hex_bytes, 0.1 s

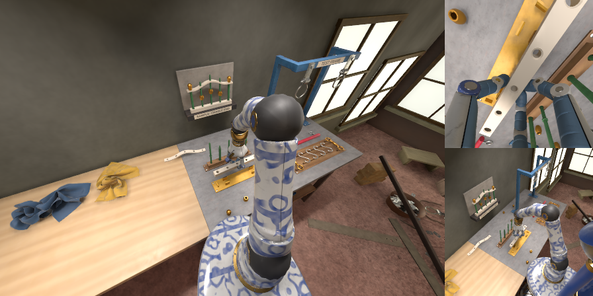R 76 624 486, 1 100 -2, -44 2 90, 19, tips 0 -24 147, 10 10 143, -9 10 143. Base. Camera 728, 0 72 69, 100 0 0

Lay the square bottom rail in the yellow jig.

7E27C388C800800800F8A800800800800800800800800800800800800
